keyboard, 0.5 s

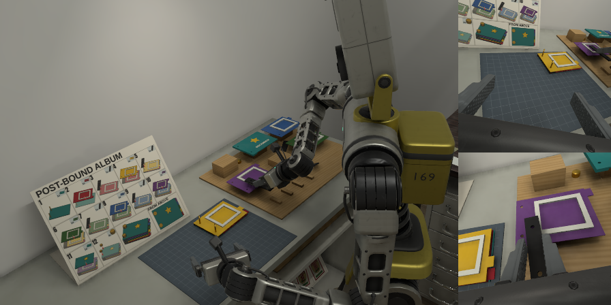R 32 903 1305, -61 60 52, 64 0 77, 23. L -105 847 900, -33 37 87, 94 0 35, 110. Base. Camera 973, -4 51 86, 100 8 0

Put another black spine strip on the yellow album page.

R> a83 r6 s75 e1 x13
